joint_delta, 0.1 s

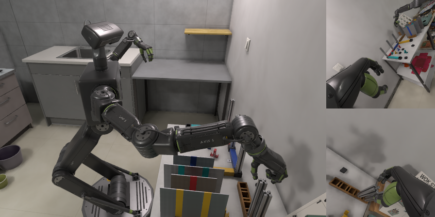R joints 85 61 -61 50 71 -70 2, 583 -590 246, 0 0 -100, 96 -28 0, 39, tips 15 20 124, 23 74 125, 6 74 125, -10 40 66, -22 39 60. L joints 145 111 -100 97 126 -98 -44, 284 476 336, 22 -27 -94, -60 72 -35, 36, tips 15 -21 124, 24 -73 125, 6 -73 126, -10 -41 66, -22 -39 60. Torso joints 392. Base. Camera 182 -1022 793, 12 86 -50, 99 -14 0

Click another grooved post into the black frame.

R497500500503500502503499t500502500i500497500m500498500r500500500l500500500 L500500500500500500500499t500500500i500500500m500500500r500500500l500500500 B500500500
